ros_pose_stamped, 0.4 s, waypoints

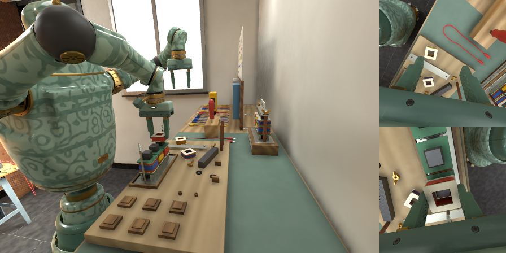R 401 18 134, 0 0 -100, -100 0 0, 47. L 419 291 286, 1 0 -100, 93 37 0, 60. Base. Camera 665 -562 348, -24 93 -29, 97 23 -7
right_pose: {position: {x: 0.4014, y: 0.0176, z: 0.1343}, orientation: {x: -0.708, y: 0.706, z: 0.001, w: 0.001}}
right_gripper: {position: 0.0469}
left_pose: {position: {x: 0.4195, y: 0.2911, z: 0.2856}, orientation: {x: 0.562, y: 0.827, z: 0.001, w: 0.003}}
left_gripper: {position: 0.0600}
base: {forward: 0.0000, left: 0.0000, turn_left: 0.000}

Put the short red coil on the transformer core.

right_pose: {position: {x: 0.4019, y: 0.0175, z: 0.1144}, orientation: {x: -0.708, y: 0.706, z: 0.001, w: 0.001}}
right_gripper: {position: 0.0424}
left_pose: {position: {x: 0.4193, y: 0.2913, z: 0.2856}, orientation: {x: 0.562, y: 0.827, z: 0.001, w: 0.003}}
base: {forward: 0.0000, left: -0.0001, turn_left: 0.000}
